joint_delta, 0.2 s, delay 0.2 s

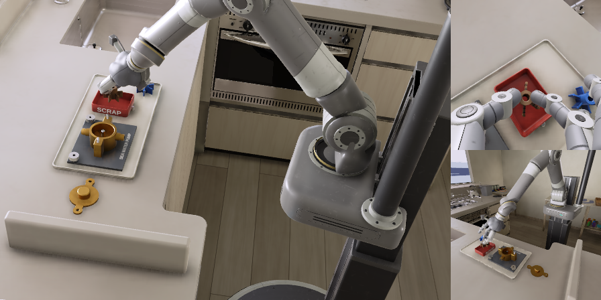R joints -8 39 -23 106 -8 3 119, 727 -175 87, 52 -30 -80, -48 -88 2, 13, tips 0 -19 175, 30 94 176, 0 17 177, -30 95 176. Torso joints 845. Camera 109 1155 1150, 15 -74 -66, -95 -29 11

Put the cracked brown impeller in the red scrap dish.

R416562416478554517565487t500531483i500500500m500454471r500501500
